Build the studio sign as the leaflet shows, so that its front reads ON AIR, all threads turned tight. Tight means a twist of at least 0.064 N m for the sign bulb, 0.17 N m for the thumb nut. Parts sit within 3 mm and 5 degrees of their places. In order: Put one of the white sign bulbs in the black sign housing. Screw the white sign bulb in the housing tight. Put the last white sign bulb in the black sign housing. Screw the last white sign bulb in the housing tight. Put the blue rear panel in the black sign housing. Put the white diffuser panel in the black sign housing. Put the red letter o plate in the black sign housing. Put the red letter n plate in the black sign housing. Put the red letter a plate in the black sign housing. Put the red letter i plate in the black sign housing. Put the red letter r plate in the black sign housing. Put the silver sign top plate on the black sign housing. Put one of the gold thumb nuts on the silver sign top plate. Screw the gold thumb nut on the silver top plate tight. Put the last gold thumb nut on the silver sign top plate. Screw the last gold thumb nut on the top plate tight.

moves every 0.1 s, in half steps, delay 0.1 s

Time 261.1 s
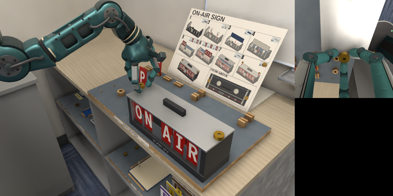C535 R489599416500600500404500472026t500479653i518511653m481511653e414557383

R500500500500506500500t500505498i494497497m506497497
R498500499500510500500t500508496i489494494m511493494
R498500499500528500500t500512495i485491492m516491492
R500498500500552500500t500509496i488493494m513492494
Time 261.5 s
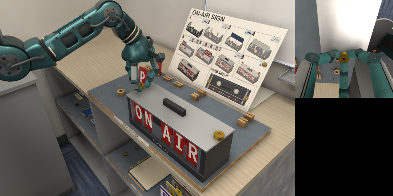C535 R489600416500600500402500479020t500482651i515509651m484509651e414557383

R500498500500580500500
R500498500500602500500i488493494
R500500500500610500500t500509496m513492493
R500500500498612499500t500510495i486492492m514492492
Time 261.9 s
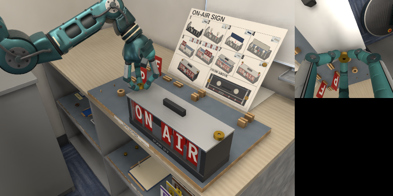C535 R489600416499600500414499550019t500483651i515509651m484509652e419553390

R500498500498612499500i486492493
R500498500500608500500t500510496
R500498500500590500500
R500498500500566500500
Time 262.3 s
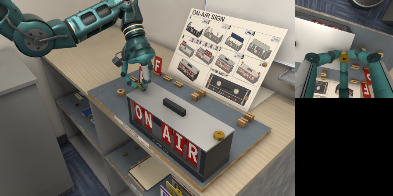C535 R489600416500600500473500596019t500483651i515509652m485509651e429546397

R500498500500536500500
R502498501500512500500t500508496i487493493m513493493
Ri488493494m512493494
R500498500500500500500t500506497i491494495m509495495
